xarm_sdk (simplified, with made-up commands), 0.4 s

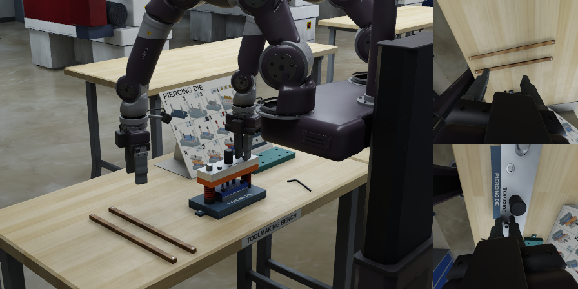R 361 -12 143, 0 0 -100, 97 23 0, 17. L 389 359 184, 1 0 -100, 93 -37 1, 70. Base. Camera -702 1198 736, 66 -68 -33, -72 -69 0
right.set_servo_cartesian([361.4, -12.0, 142.7, -179.9, 0.2, 103.2])
right.set_gripper_position(154)
left.set_servo_cartesian([389.2, 358.6, 184.3, 179.6, -0.2, 68.0])
left.set_gripper_position(633)
base.move(0.0, 0.0, 0.0)

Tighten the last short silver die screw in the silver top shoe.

right.set_servo_cartesian([357.4, -15.3, 143.2, -179.7, 0.2, 153.8])
left.set_servo_cartesian([389.2, 358.7, 184.2, 179.6, -0.2, 68.0])
base.move(-0.1, 0.1, 0.0)
